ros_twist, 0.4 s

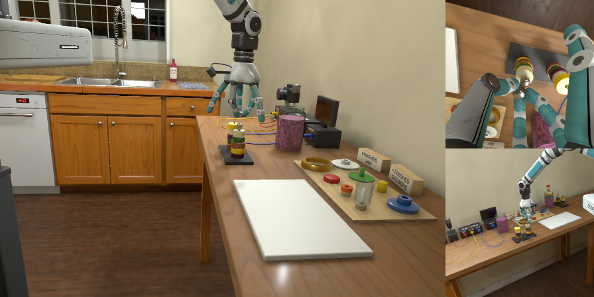R 460 501 159, -1 -1 -100, 34 94 -1, 12, tips 0 -15 146, 90 -29 145, 8 11 146, -8 12 147, -89 -29 145. Camera 624 -451 341, -21 93 -30, 97 23 5

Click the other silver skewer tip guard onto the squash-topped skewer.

twist: {linear: {x: -0.063, y: 0.190, z: -0.007}, angular: {x: 0.01, y: -0.01, z: 0.17}}
gripper: {position: 0.000}
thumb: {thumb_x: 0.000, thumb_y: 0.000, thumb_z: 0.000}
index: {index_x: 0.000, index_y: 0.000, index_z: 0.000}
middle: {middle_x: 0.000, middle_y: 0.000, middle_z: 0.000}
ring: {ring_x: 0.000, ring_y: 0.000, ring_z: 0.000}
little: {little_x: 0.000, little_y: 0.000, little_z: 0.000}
